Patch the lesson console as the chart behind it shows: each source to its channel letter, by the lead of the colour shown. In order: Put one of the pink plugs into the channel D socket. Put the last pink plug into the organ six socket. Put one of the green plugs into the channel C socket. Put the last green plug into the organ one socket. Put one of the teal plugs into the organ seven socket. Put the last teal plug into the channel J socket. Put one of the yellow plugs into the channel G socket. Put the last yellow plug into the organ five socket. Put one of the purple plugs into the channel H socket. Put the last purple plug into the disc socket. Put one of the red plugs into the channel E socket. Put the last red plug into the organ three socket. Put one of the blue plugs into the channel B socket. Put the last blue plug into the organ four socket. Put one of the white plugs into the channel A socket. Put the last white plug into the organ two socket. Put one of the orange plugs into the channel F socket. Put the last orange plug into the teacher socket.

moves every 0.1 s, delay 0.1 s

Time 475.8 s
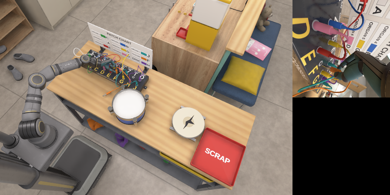C563 R446789450571552452556500583003t513527604i514548605m506538552e344742398

R501507501
hold
R500502500
hold
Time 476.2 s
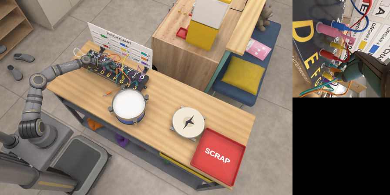C563 R446792451571552452556500583003t513527604i514548605m506538552e345744398

hold
Rt501513496
hold
R501500498500500501500
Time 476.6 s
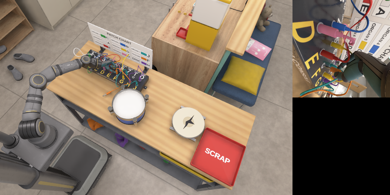C563 R446792451571552452556500583003t513528604i514548605m506538552e345744398

R500502496501500502500
R500505496
R500509497
R500510498
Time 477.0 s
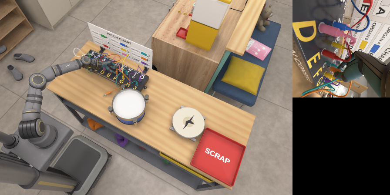C563 R445793450570553453556500583003t514528604i514549605m506538552e344744398

R500509499
R500507499t502515495i502486495
R501506499t503517494i503483493
Rt501509497i501491497
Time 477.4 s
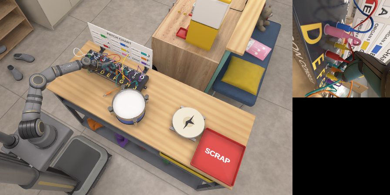C563 R445795450570553453556500583002t513528604i513549605m506538552e344745398

Rt500499500i500499500
Rt499498500i499501500
Rt500498500i500502500
Rt500498500i500502500
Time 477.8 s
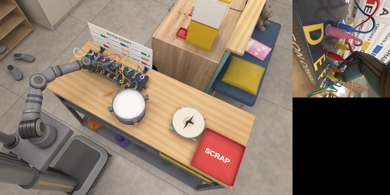C563 R445795450570553453556500583005t512526604i513550606m506538552e344745398

Rt500497500i500503500
hold
Rt500499500i499503500m500499502
Rm500500504
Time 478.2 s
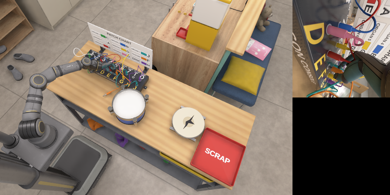C563 R445796450570553453556500583009t512524604i513553606m506538553e344745398

Rm500499507
R501497499503500504500m500500504
R502492498507500510500m500498504
R503486497511500516500m500499503
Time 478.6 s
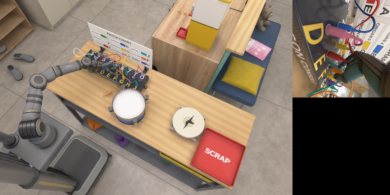C563 R445795450569555453556500583010t512524604i512555606m506537558e345745398

R503484496513500520500
R503485497514500521500
R502489498514500520500m500501501
R502493498513500519500
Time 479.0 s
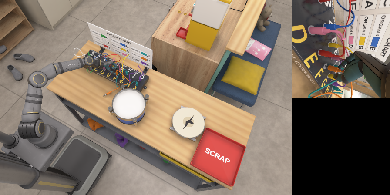C563 R446792449555574462556500583009t512524604i512555606m506536561e351732394

R502496498513500519500m500501501
R503497498513500519500
R503497498513500518500
R503497498513500518500
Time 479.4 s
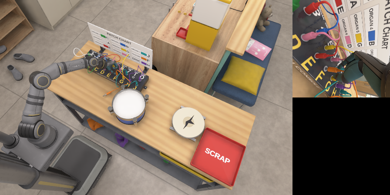C563 R446791449538589474556500583010t512524604i512555606m506537562e360722388

R503497498512500518500
R503498498512500518500t501504500i501493499
R504498498512499518500
R503498499511500515500t501504500i501494500
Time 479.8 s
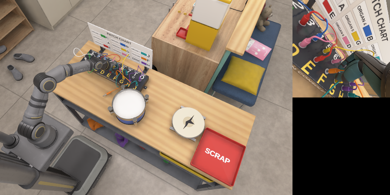C563 R446791449519597486556500583006t513525604i513552605m506537562e370718381

R502498499507500510500t500504500
R501499500504500505500t499500500i500499500
Rt500507498i501492497m500500499
R501503499t502515495i503484494m500500497
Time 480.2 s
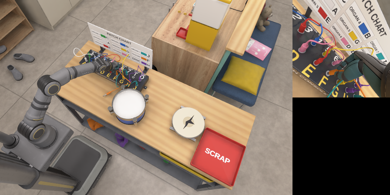C563 R446790449509599494556500583001t513529604i513548606m506537562e377717377

R500508499t502521491i504479490
R500513499t503522490i504478488m500500497
R500519499t502520492i502480490m500500497
R500523499t503517493i503482491
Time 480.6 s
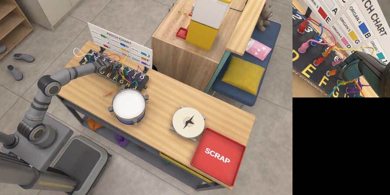C563 R446791449509599495556499583000t512532603i514545605m506537559e377717377

R500528498t503516494i503484493m500500497
R501528498t502514495i502486494
Rt502512496i502488495m500500498
Rt502510496i502490496m500500498
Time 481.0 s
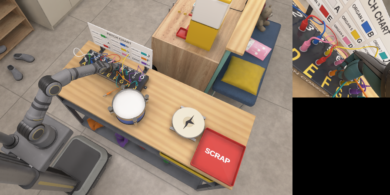C563 R446794449510599496556498583000t512531604i514545604m506537555e378718377

Rt502509497i502491497m500500498
Ri501492497m500501498
Rt502513496i502489496
R501516497t502516494i502486494
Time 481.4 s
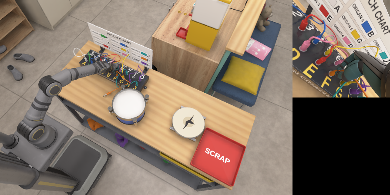C563 R446795449510599496556497583000t512530604i514544604m506538553e378718378

R501508497
R500501497
R500499498t501510497i498491496m500499502
R500498498t499498500i495502499m500498506
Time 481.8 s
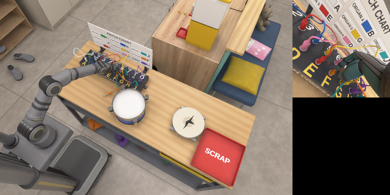C563 R446794449509600495556499583000t514532603i519545605m506538553e378718377

R501495499t499490501i494511500m499500507
R502492498t500489501i497512500m499501507
R502484499i497511500m499500507
R501477500t500496500i499505500m500500504
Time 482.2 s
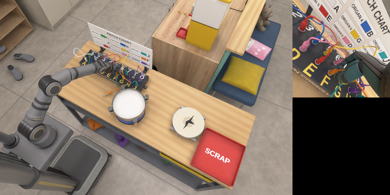C563 R446793449508600495556500583010t513524604i513555605m505537561e378717377

R500470501t500499500i499501500m500499501
R500468501
R500476500
hold
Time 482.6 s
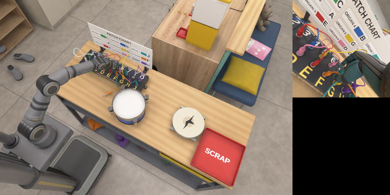C563 R446784449508599495556500583013t513521604i512557605m505536563e376715376

hold
hold
hold
R495497492
R488495482
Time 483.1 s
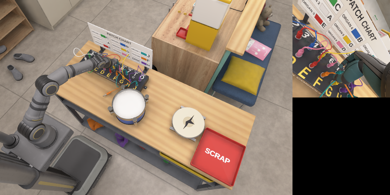C563 R446782449508599495556500583013t513521604i512557605m505536563e376714375

R480491470
R474489461500499500500
R471489455500496500500
R470490451499493500500
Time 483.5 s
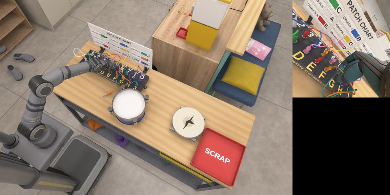C563 R441779441509599495556499583013t513521604i512557605m505536563e372706369

R468493449499488500500
R467495449499483500500
R465498448499479500500
R466499450499476500500
